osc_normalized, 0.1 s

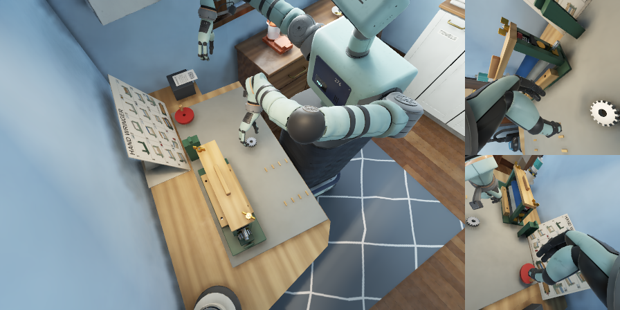R 452 -307 315, 0 0 -100, 76 65 0, 23, tips 13 22 104, 17 58 105, 3 57 105. L 422 -7 132, -17 29 -94, -91 -41 4, 54, tips 12 -6 104, 18 -73 105, 3 -73 105. Base. Camera 642 394 875, -14 -43 -89, -91 42 -6

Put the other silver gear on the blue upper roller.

[0.000, 0.000, 0.000, 0.000, 0.000, 0.000, 0.42, 0.000, 0.000, 0.000, 0.000, 0.000, 0.000, 0.000, 0.000, 0.000, -0.036, -0.072, -0.119, 0.080, 0.016, 0.014, -0.35, 0.000, 0.000, 0.000, 0.000, 0.000, 0.000, 0.000, 0.000, 0.000, 0.000, 0.000, 0.000]
